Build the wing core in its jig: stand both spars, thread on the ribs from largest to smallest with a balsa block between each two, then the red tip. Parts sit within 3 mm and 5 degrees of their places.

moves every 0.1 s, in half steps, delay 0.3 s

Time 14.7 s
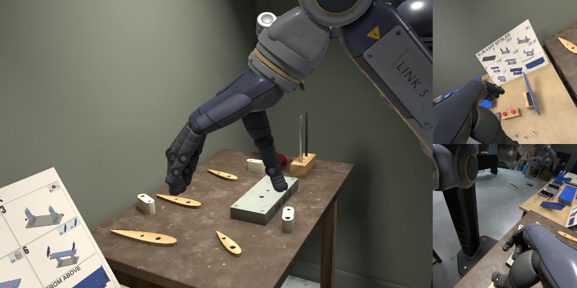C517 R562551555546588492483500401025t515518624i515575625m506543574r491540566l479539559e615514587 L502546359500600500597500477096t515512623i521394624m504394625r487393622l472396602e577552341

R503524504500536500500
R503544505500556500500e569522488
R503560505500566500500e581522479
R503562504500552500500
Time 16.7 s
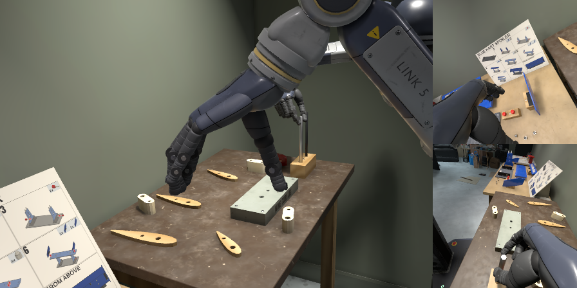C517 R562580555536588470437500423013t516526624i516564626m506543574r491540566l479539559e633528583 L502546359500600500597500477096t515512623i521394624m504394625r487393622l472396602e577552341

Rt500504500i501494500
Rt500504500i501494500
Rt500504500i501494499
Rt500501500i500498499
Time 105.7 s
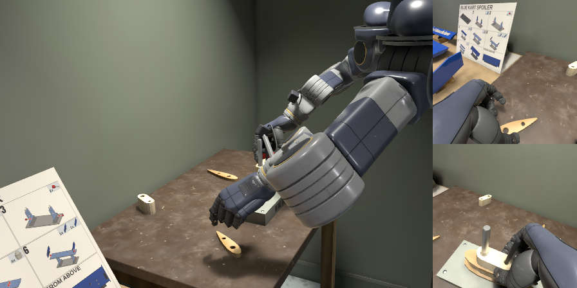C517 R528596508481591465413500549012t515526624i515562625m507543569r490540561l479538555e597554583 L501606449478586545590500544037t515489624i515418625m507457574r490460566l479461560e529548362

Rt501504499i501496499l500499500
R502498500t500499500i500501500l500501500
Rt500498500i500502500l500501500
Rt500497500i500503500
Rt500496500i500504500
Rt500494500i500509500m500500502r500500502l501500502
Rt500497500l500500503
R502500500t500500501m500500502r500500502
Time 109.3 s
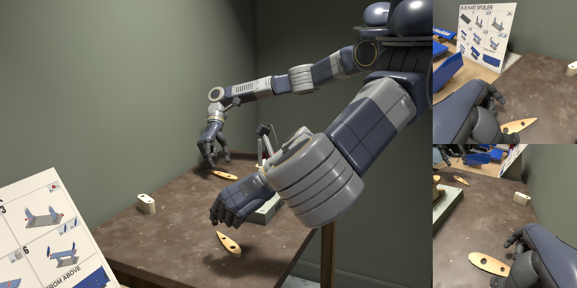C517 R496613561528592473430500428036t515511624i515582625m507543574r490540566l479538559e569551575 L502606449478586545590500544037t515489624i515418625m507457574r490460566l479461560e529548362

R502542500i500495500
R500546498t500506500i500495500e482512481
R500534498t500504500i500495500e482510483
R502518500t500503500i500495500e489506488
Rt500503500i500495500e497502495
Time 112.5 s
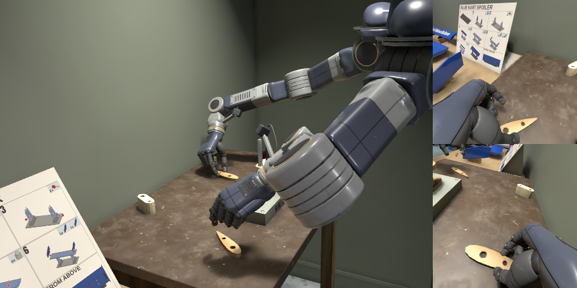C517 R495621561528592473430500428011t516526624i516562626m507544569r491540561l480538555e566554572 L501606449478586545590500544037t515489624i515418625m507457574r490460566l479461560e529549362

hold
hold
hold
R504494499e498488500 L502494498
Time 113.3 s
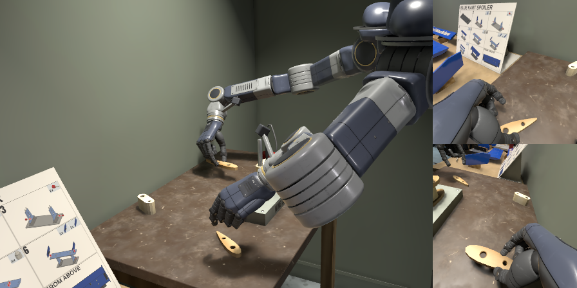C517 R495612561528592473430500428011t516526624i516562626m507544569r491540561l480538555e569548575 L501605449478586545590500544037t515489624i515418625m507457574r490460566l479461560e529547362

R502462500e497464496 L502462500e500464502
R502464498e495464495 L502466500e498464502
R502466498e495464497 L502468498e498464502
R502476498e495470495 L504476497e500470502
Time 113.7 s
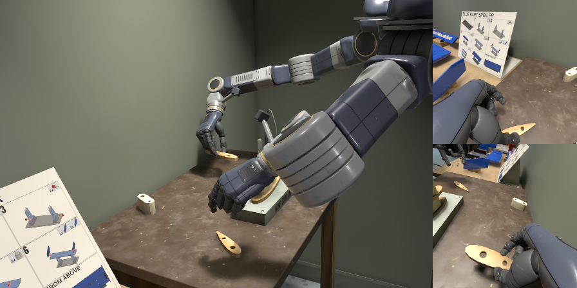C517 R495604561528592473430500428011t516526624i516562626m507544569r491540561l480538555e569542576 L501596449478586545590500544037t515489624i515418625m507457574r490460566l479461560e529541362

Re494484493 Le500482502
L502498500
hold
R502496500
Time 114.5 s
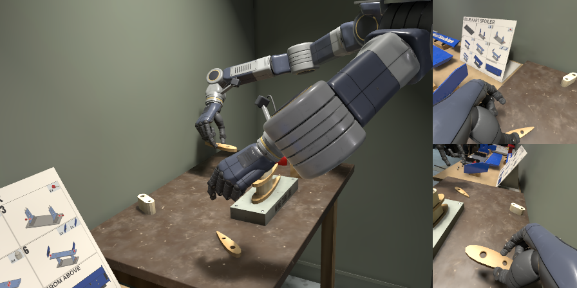C517 R495597561528592473430500428011t516526624i516562626m507544569r491540561l480538555e569534575 L501590449478586545590500544037t515489624i515418625m507457574r490460566l479461560e529532362

R536456449500536502500
R539452443500540502500
R542448436500544500500e591478524
R546442429498548500500e584460521
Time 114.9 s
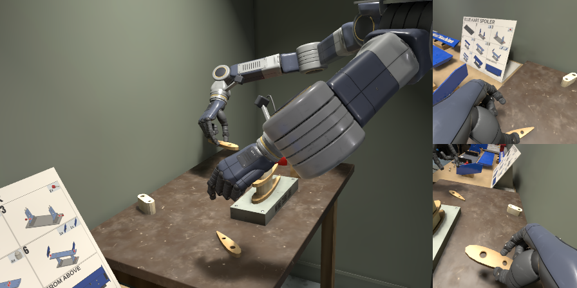C517 R498593557525592470422500437011t516526624i516562626m507544569r491540561l480538555e579535580 L501590449478586545590500544037t515489624i515418625m507457574r490460566l479461560e529532362

R548440427498550500500e574440519
R544446429498546500500e553420518
R541452434498542500500e531416512
R542458436498540498500e521454504
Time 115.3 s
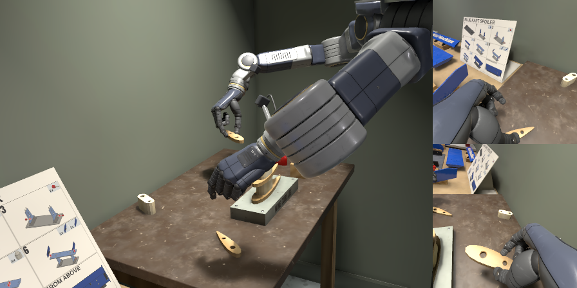C517 R507582543513593464406500466011t516526624i516562626m507544569r491540561l480538555e600530586 L501590449478586545590500544037t515489624i515418625m507457574r490460566l479461560e529532362

R543464434498540498500e520516498
R542466436498542498500e509564492
R540470437498546500500e482594483
R544486429500552500500e437602474
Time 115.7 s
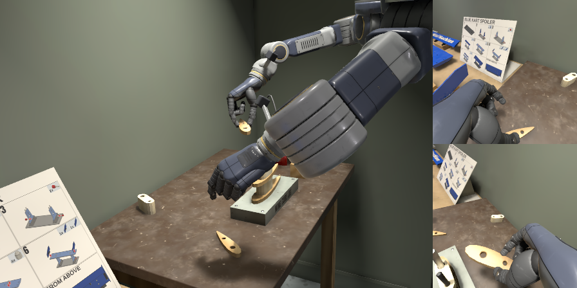C517 R516572529500592462400500499011t516526624i516562626m507544569r491540561l480538555e610515588 L502590449478586545590500544037t515489624i515418625m507457574r490460566l479461560e529532362

R546502427500552500500
R530518449500536500500
R515528474500518500500
R508520490
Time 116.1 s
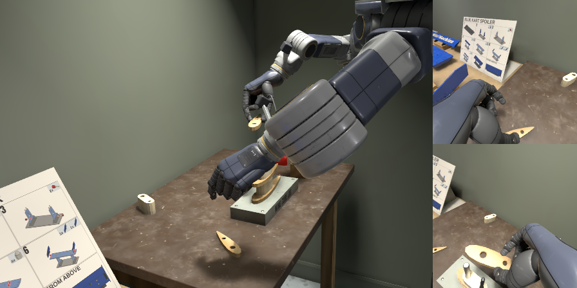C517 R525566515487592463406500533011t516526624i516562626m507544569r491540561l480538555e606533585 L502590449478586545590500544037t515489624i515418625m507457574r490460566l479461560e529532362

hold
R504500499502500498500
R502500500
hold
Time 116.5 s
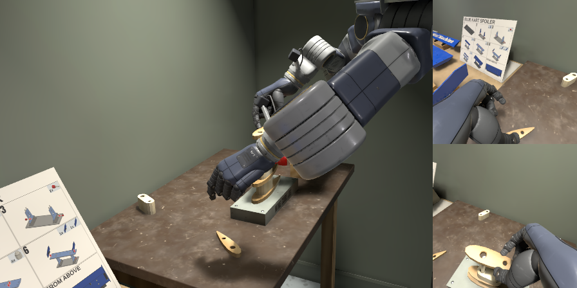C517 R529570507480592466413499549011t516526624i516562626m507544569r491540561l480538555e596542581 L501590449478586545590500544037t515489624i515418625m507457574r490460566l479461560e529532362

hold
R502500500
R500506502498506500500
R501514504496510499500
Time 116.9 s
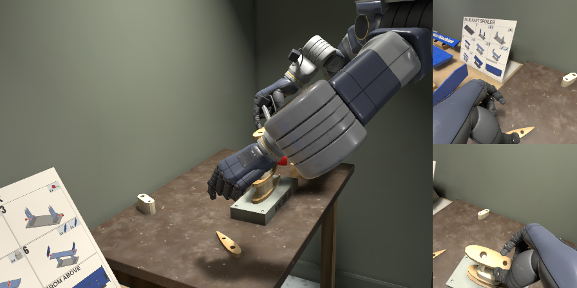C517 R529570507481592466413500549011t516526624i516562626m507544569r491540561l480538555e595542581 L501590449478586545590500544037t515489624i515418625m507457574r490460566l479461560e529532362

R501514504
R500510502498502498500
R502508500
R504508499500500500500e500496502
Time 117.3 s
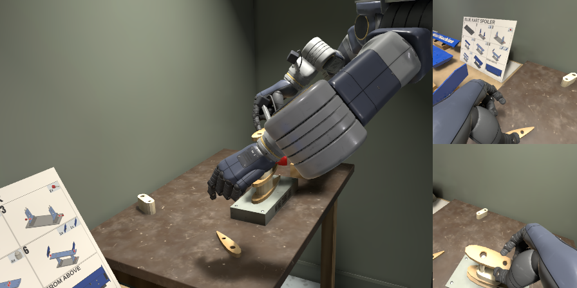C517 R528572508480592465415501553011t516526624i516562626m507544569r491540561l480538555e596544580 L502590449478586545590500544037t515489624i515418625m507457574r490460566l479461560e529532362

hold
hold
hold
R502516500
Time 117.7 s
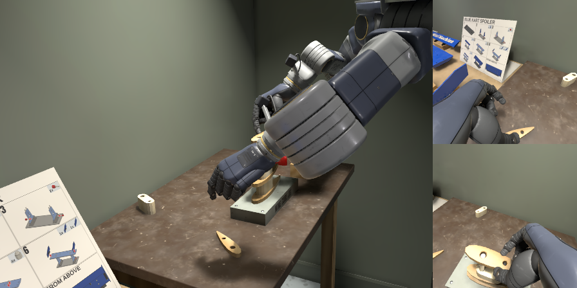C517 R528574508480591465416502554011t516526624i516562626m507544569r491540561l480538555e597544580 L501590449478586545590500544037t515489624i515418625m507457574r490460566l479461560e529532362

R502534500500498500500
R502548500
R502554500
R502550500
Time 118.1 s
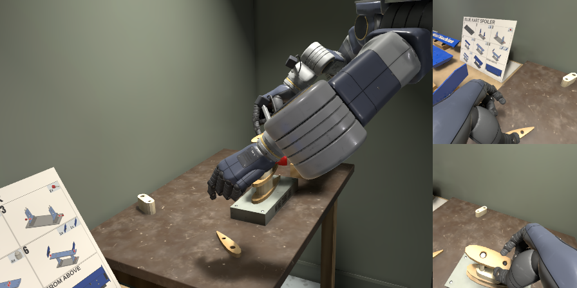C517 R528576508480591465415502553011t516526624i516562626m507544569r491540561l480538555e598544580 L501590449478586545590500544037t515489624i515418625m507457574r490460566l479461560e529532362

R502542500e512504498
R502530500
R502518500
R502508500
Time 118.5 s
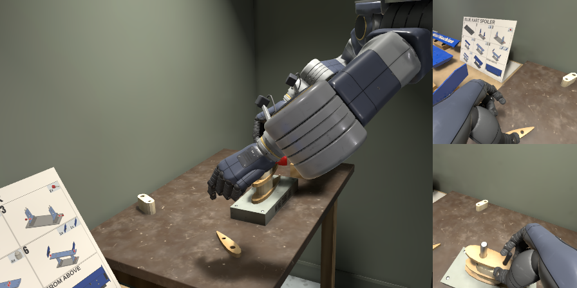C517 R528587508480591465415502553011t516526624i516562626m507544569r491540561l480538555e603547579 L502590449478586545590500544037t515489624i515418625m507457574r490460566l479461560e529532362

hold
R502500500500498498500
hold
R502500500500500500500
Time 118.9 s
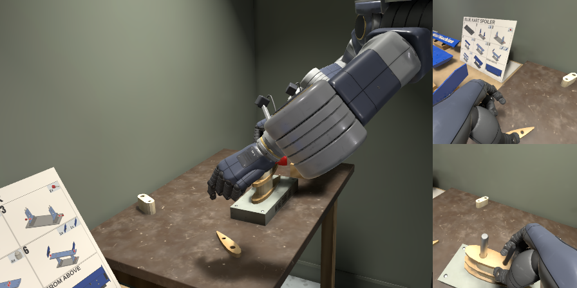C517 R528591508480591465415502553011t516526624i516562626m507544569r491540561l480538555e604547579 L501590449478586545590500544037t515489624i515418625m507457574r490460566l479461560e529532362

hold
hold
Rt501512497i501489496l499500500
Rt500504499i500496499l499500500
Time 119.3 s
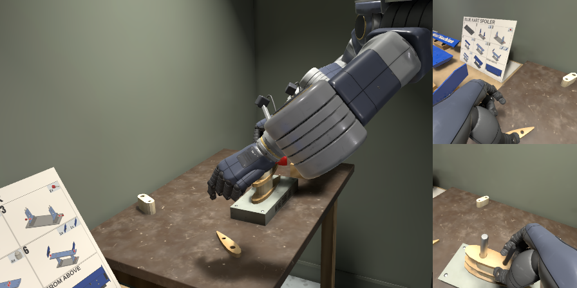C517 R528591508481592464415503552011t516526624i516562626m507544569r491540561l480538555e603547579 L501590449478586545590500544037t515489624i515418625m507457574r490460566l479461560e529532362

Rt500499500i500501500l501500500
Rt500498500i500502500l501500500
Rt500497500i500503500
Rt500496500i500504500
R502498500t500494500i500508500m500500502r500500502l500500502
Rt500497500i499507500l500500503
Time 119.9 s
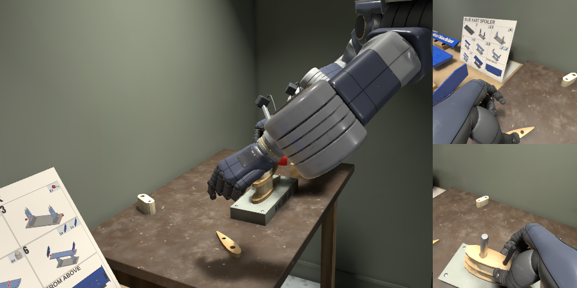C517 R528592508481592464415503552015t515524625i516565626m507544569r490540561l479538555e604547579 L501590449478586545590500544037t515489624i515418625m507457574r490460566l479461560e529532362

Rm500500504r500500502
R502498502t500499500i499503500r500500502l500501503
R508486511t500491500i500510500m500500503r500500502
R517468521t500482500i500518500r500500502
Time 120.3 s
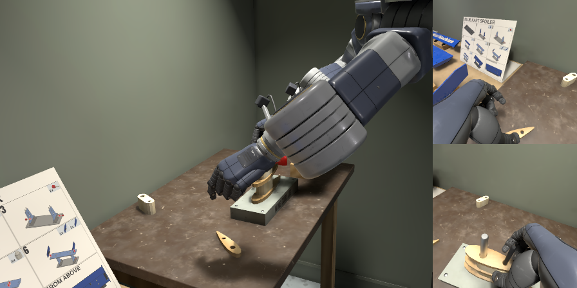C517 R528591508481592464415503552023t515519624i516573626m507544571r491540563l479538557e604547579 L501590449478586545590500544037t515489624i515418625m507457574r490460566l479461560e529532362

R526446535t500476500i500524500
R526426546t500477499i500519499e547424529
R498420531500504500500i500513498r500500501e497438525
R459426509500506500500e431468512
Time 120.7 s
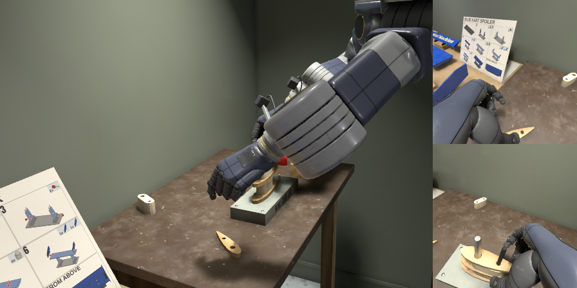C517 R531587512481592464415503552044t515507625i515588626m507543574r491540565l479539559e606544580 L501590449478586545590500544037t515489624i515418625m507457574r490460566l479461560e529532362

R418450491502510500500e378494501
R390478484502514500500e359506482
R382494482502514500500e369508470
R384502481502514502500e386504465
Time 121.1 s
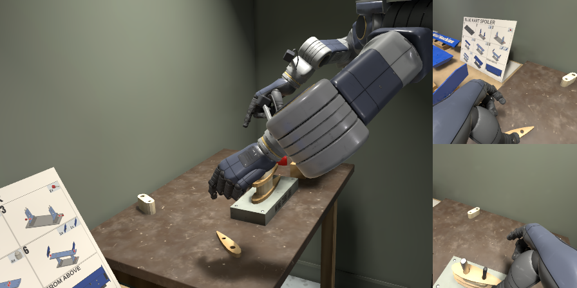C517 R526570517480592465417502555070t515489623i515605624m507544574r491540566l479539559e605532585 L502590449478586545590500544037t515489624i515418625m507457574r490460566l479461560e529532362

R386512483501516504500e399504456
R387522485503516504500e410506451
R389538486502514502500e421510447
R391550488502514502500e428512441
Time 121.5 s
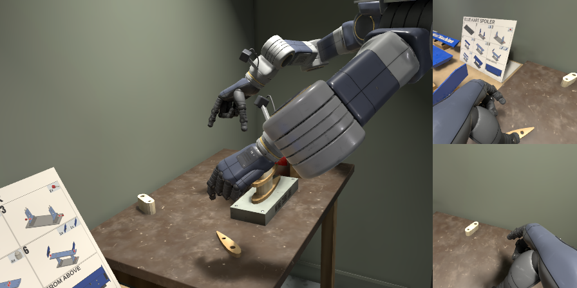C517 R500570513477592469423502564071t515488623i515605624m507544574r491540566l479539559e577532580 L501590449478586545590500544037t515489624i515418625m507457574r490460566l479461560e529532362

R396560489502514502500e438518439
R401568488502514502500e443520434
R406572489502512502500e446520428
R406572491503512504500e449516421
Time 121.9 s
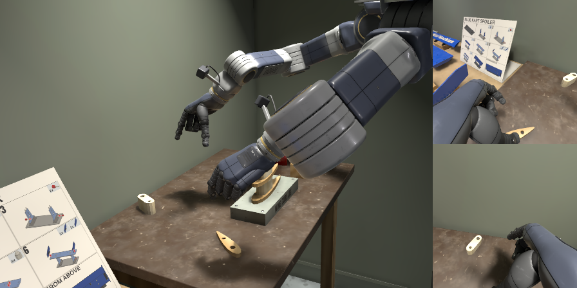C517 R475579510474592472430502572071t515488623i515605624m507544574r491540566l479539559e559534568 L501590449478586545590500544037t515489624i515418625m507457574r490460566l479461560e529532362

R412576492503512504500e453516414
R423580494502510502500e459516411
R449570498502506502500
R476552503
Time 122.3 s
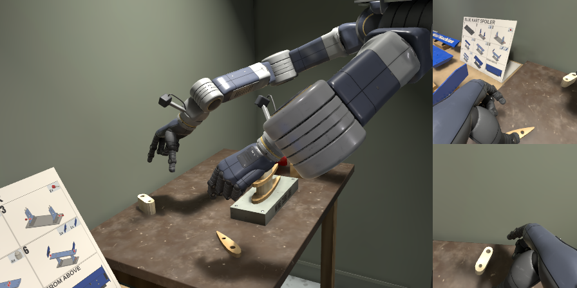C517 R453594507471593476437501578071t515488623i515605624m507544574r491540566l479539559e546538552 L501590449478586545590500544037t515489624i515418625m507457574r490460566l479461560e529532362

R495530505501502504500
hold
hold
hold
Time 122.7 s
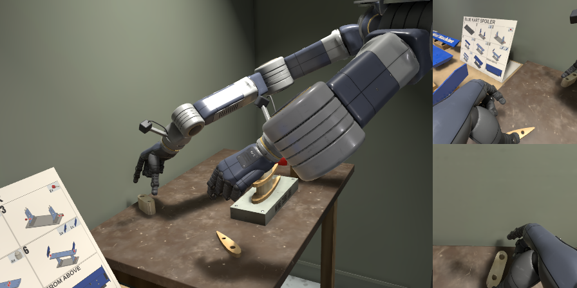C517 R443608505470593477440501580071t515488623i515605624m507544574r491540566l479539559e540541536 L501590449478586545590500544037t515489624i515418625m507457574r490460566l479461560e529532362

hold
R502500502
hold
R502500502
hold
R502498502
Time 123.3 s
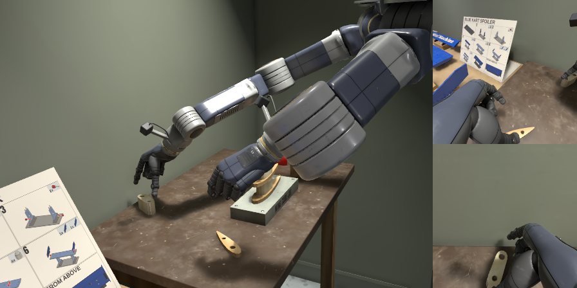C517 R443609506469592478441500581071t515488623i515605624m507544574r491540566l479539559e540542536 L501590449478586545590500544037t515489624i515418625m507457574r490460566l479461560e529532362

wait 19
R502514502
R502528500
R502534500
R502534502500500500500
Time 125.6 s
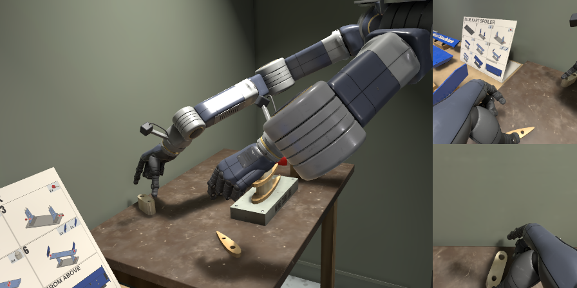C517 R443609506469592478441500581071t515488623i515605624m507544574r491540566l479539559e540542536 L501590449478586545590500544037t515489624i515418625m507457574r490460566l479461560e529532362

R504528499
R502518502
R502508502
hold
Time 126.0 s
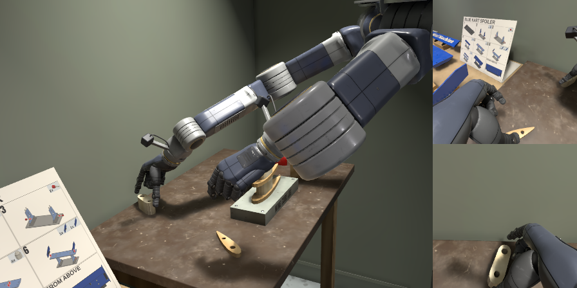C517 R443617506470593478441500581071t515488623i515605624m507544574r491540566l479539559e541545532 L501590449478586545590500544037t515489624i515418625m507457574r490460566l479461560e529532362

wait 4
R504496499
hold
hold
hold
